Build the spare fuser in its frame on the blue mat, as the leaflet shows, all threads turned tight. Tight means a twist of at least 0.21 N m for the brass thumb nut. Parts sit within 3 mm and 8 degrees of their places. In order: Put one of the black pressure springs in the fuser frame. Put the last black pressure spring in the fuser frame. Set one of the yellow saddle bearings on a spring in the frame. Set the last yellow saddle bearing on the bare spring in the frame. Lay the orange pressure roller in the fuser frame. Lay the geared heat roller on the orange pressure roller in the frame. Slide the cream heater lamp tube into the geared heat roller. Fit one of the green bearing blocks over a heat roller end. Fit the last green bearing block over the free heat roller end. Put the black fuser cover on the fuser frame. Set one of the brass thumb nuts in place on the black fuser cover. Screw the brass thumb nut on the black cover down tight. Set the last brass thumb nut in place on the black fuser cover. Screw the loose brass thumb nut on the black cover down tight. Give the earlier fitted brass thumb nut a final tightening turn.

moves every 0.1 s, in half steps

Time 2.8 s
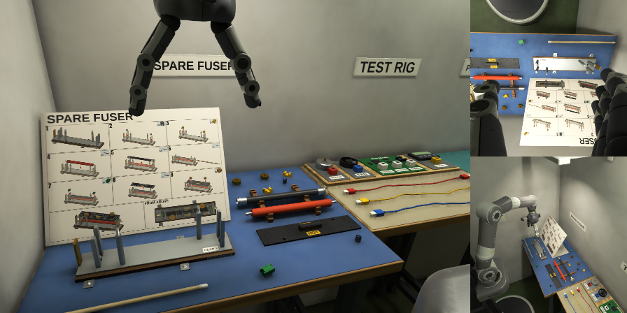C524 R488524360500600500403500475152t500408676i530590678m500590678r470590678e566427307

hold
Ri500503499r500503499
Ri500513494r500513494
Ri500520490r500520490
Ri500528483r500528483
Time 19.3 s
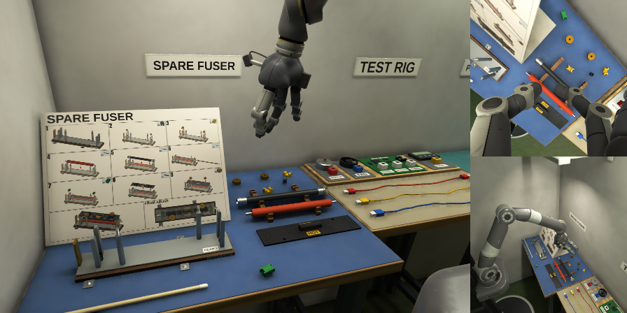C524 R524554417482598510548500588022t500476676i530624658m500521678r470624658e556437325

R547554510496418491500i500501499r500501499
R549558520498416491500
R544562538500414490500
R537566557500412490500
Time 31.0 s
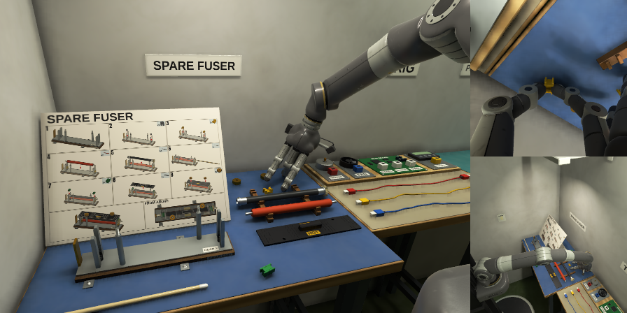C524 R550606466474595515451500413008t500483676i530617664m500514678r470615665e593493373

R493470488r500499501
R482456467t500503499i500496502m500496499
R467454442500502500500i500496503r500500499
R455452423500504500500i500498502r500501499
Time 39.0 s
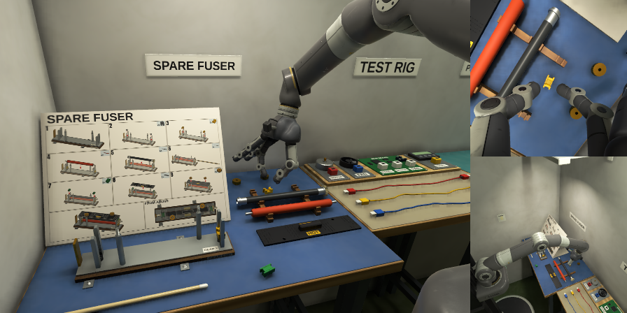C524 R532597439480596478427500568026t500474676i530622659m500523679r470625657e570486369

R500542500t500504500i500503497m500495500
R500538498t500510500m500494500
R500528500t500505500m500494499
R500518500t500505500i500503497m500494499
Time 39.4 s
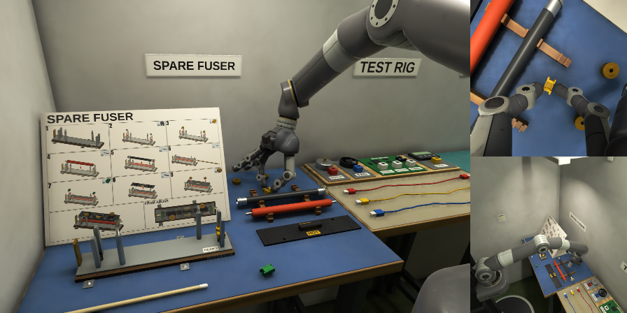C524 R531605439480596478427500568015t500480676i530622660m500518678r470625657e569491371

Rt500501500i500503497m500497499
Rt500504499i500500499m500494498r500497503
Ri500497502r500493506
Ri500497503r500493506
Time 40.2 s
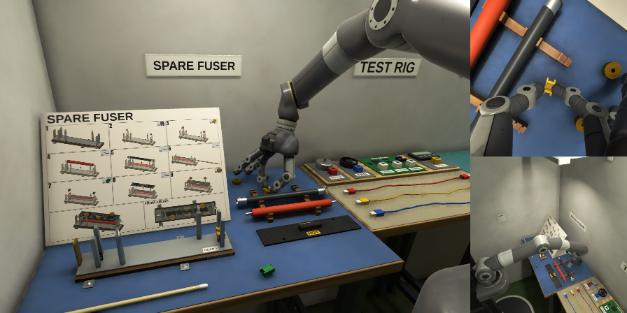C524 R531606439480596478427500568011t500481676i530614665m500515677r470614666e569491371

R498462500t500504499i500492505r500498502
R494438492500506500500r500496502
R487426478500514500500
R473434460500530500500i500498501r500498501
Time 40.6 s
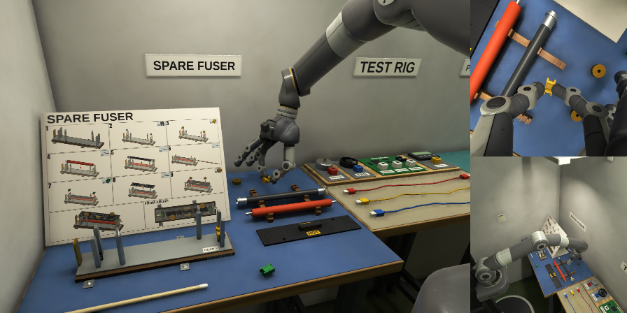C524 R530594437479596480430500572010t500482676i530607670m500515677r470608670e570481367

R459452440500546500500r500497501
R447468423498558500500
R438474410498566501500e468406428
R434478403500572500500
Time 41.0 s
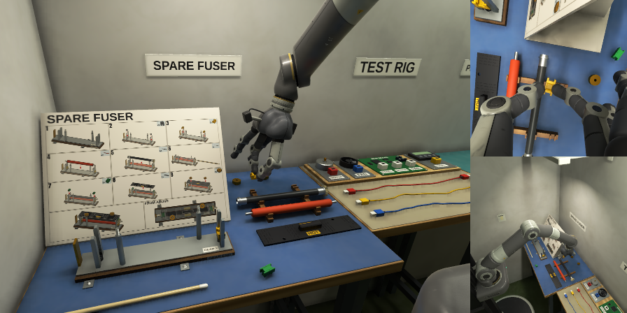C524 R518585421472595490467500594010t500482676i530606670m500515677r470605671e565459354

R434478401500574500500
R435478403498572500500
R438480410498568500500
R442482419500562500500
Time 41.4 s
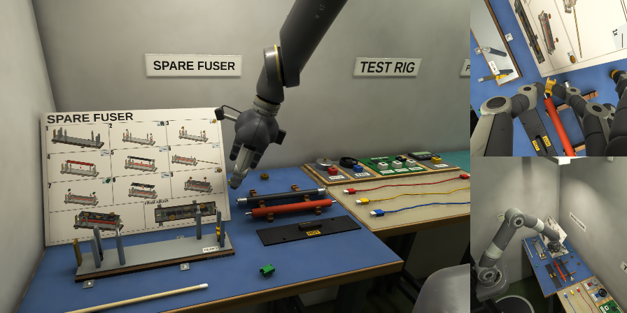C524 R504581400471596506522500598010t500482676i530606670m500515677r470605671e555444334

R450484430500552500500
R454486437498546500500
R449486442498544500500e461486433
R438484441500538500500e468490440
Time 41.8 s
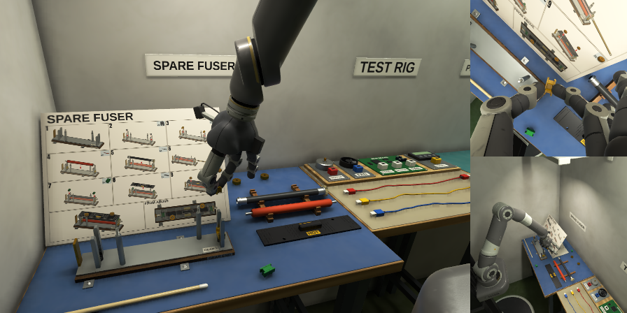C524 R493577386475595517557500582010t500482676i530606670m500515677r470605671e546438318

R430484441500534500500e465494444
R415482444500526500500e452504443
R401482444500518500500e443512440
R392484444500514500500e440520442
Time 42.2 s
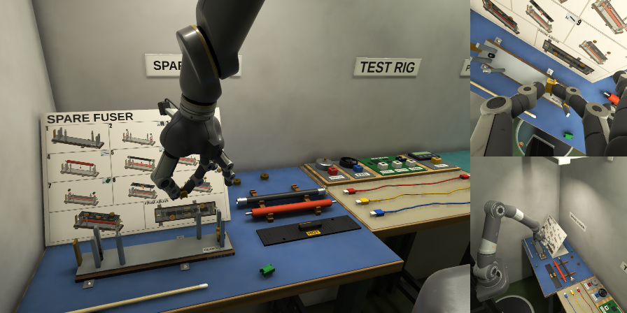C524 R474573374479595521572500569010t500482676i530606670m500515677r470605671e536439305

R390482446500512500500e441526446
R391482448500510500500
R393482451500510500500
R408496456500510500500
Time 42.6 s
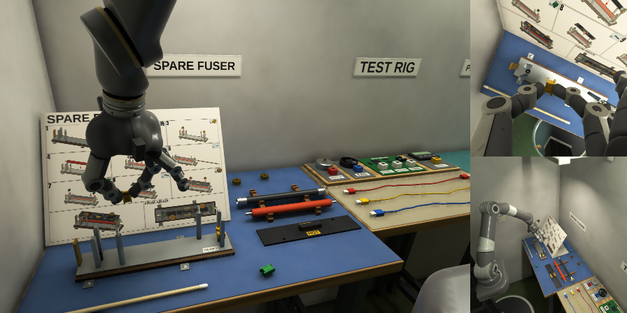C524 R450569362482596523578500562010t500482676i530606670m500515677r470605671e523445293

R424512465500508500500
R450534477
R474552489
R493552496
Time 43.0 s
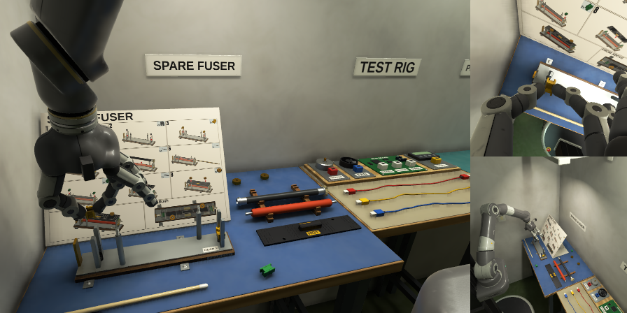C524 R438576356483596523581500559010t500482676i530606670m500515677r470605671e514454290

R500542500
R502524500
R502508500
hold
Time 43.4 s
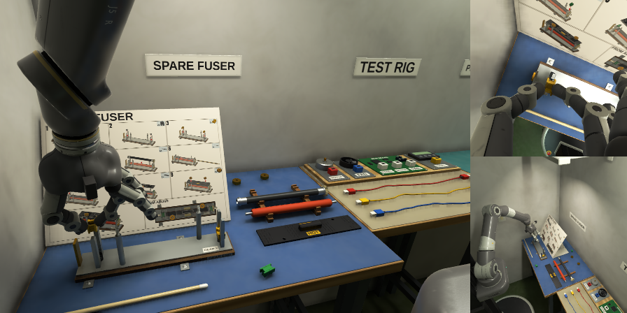C524 R438582356483596523580500559010t500482676i530606670m500515677r470605671e512456291

R500500500500502500500
R500500500
hold
hold
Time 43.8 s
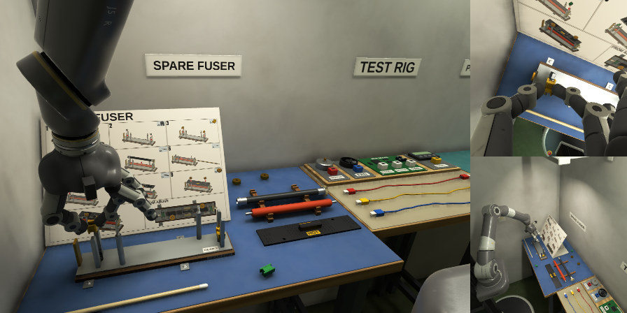C524 R438582356483596524581500559010t500482676i530606670m500515677r470605671e512457290

R500502500500504502500
R500506500499510504500
R500520500
R500536500
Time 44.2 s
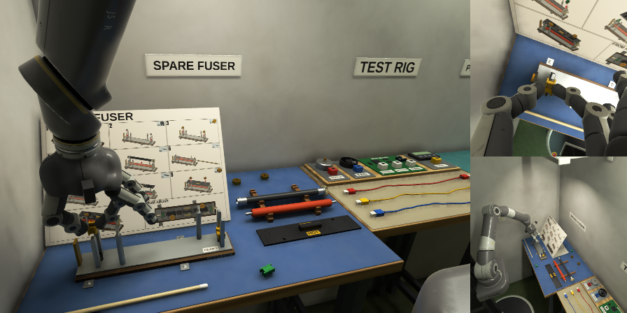C524 R438584356482595524583502555010t500482676i530606670m500515677r470605671e511458290

R500550500
R500556500i500501500m500497500r500502500
R500548500i500502499r500503499
R500534500i500503498r500503498
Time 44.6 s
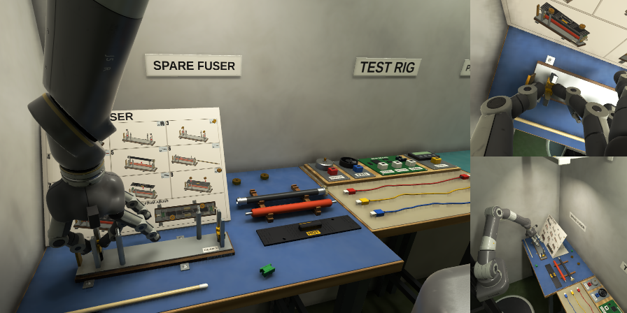C524 R438596356482596524583501555010t500482676i530607670m500516678r470607670e507464292

R500518500t500502499m500496499r500502498
R501512502500502500500
hold
R500500502
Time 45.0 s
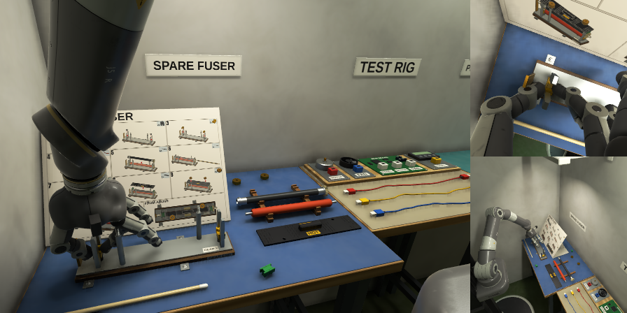C524 R438598356482595524583502555011t500482676i530609668m500516678r470609668e506465293

Rr500501500
Rt500501500m500499500
R500498502t500499500m500501500r500499500
Rt500498500m500502500
R500496502t500497500m500503500
R500482502t500495500m500504500
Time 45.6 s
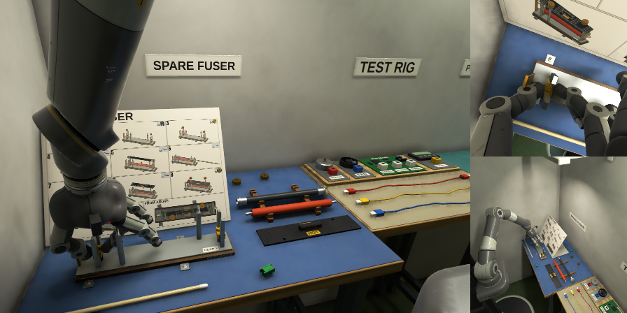C524 R438598356482595524584502555014t500481676i530609668m500518678r470608668e506465293

R498466501
R498446501t500496500
R500428502t500496500
R513434505500496500500t500498500i500502499m500501500r500502499
